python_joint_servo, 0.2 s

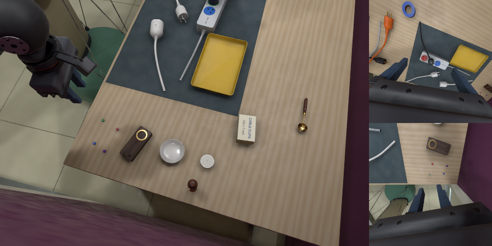R joints 70 104 -63 123 98 -94 14, 467 -641 209, 0 1 -100, 10 -99 -1, 32. L joints 94 14 -78 82 -88 103 -111, 812 -107 280, 0 0 -100, 0 -100 0, 110. Torso joints 577. Camera 773 -864 691, -9 36 -93, 98 18 -3
right.servo_j([1.228, 1.814, -1.097, 2.138, 1.718, -1.642, 0.249])
right.gripper.move(0.032)
left.servo_j([1.642, 0.241, -1.362, 1.439, -1.532, 1.802, -1.932])
left.gripper.move(0.110)
torso.move(0.577)

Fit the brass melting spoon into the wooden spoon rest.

right.servo_j([1.211, 1.695, -1.084, 2.078, 1.670, -1.656, 0.175])
left.servo_j([1.641, 0.243, -1.363, 1.440, -1.533, 1.801, -1.934])
